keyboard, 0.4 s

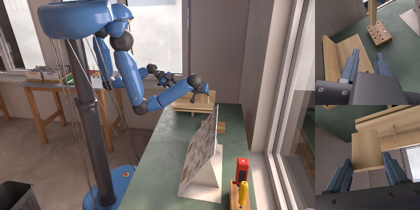R 239 588 1276, 33 64 69, -91 3 41, 60. L 106 605 1414, 77 52 -36, -61 44 -67, 33. Base. Camera 1648, -3 46 89, 100 6 0

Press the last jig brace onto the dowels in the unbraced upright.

R> a49 f28 w53 i20 e3 j17 x10
